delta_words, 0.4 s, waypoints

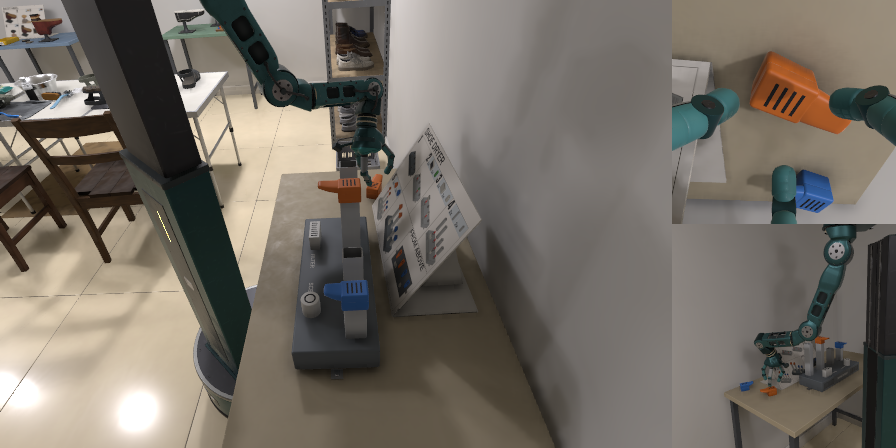R 82 606 1005, 15 99 5, 37 -11 92, 67, tips 0 -42 153, 36 21 152, -36 21 153. Base. Camera 689, -3 62 78, 100 6 0

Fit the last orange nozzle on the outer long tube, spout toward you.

R right 2 down 29 tipnear 1 ccw 2 tipleft 1 open 1t500500500i500500500m500500500 B500500500
